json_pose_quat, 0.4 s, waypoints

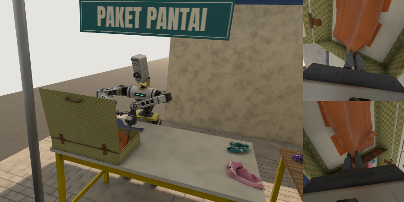R 632 -70 115, 50 0 -87, 87 1 50, 9. L 630 124 116, 50 1 -87, -87 -1 -50, 7. Base. Camera 1964 747 808, -91 -31 -28, -34 94 6
{"right": {"position": [0.632, -0.070, 0.115], "rotation": [0.184, 0.679, 0.686, 0.182], "gripper": 0.009}, "left": {"position": [0.630, 0.124, 0.116], "rotation": [0.185, -0.687, 0.678, -0.182], "gripper": 0.007}, "base": [0.000, 0.000, 0.000]}

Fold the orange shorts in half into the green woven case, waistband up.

{"right": {"position": [0.600, -0.070, 0.090], "rotation": [0.141, 0.690, 0.696, 0.142], "gripper": 0.005}, "left": {"position": [0.599, 0.123, 0.086], "rotation": [0.143, -0.697, 0.688, -0.142], "gripper": 0.006}}
